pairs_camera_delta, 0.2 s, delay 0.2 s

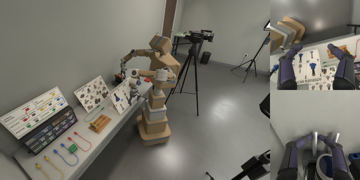R -195 -196 2083, -5 81 59, 78 40 -48, 16, tips 0 -16 146, 0 17 147. L -8 113 1190, 0 78 63, -71 44 -55, 73, tips 0 45 146, 0 -45 147. Base. Camera 2033, 0 -78 -63

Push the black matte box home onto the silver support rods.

R: position x=+0 y=-2 z=-3 grip=+6 thumb thumb_x=+0 thumb_y=-4 thumb_z=+0 index index_x=+0 index_y=+3 index_z=+0 | L: position x=+0 y=+0 z=+0 grip=+1 thumb thumb_x=+0 thumb_y=+0 thumb_z=+0 index index_x=+0 index_y=+0 index_z=+0 | base forward=+0 left=+0 turn_left=+0.0
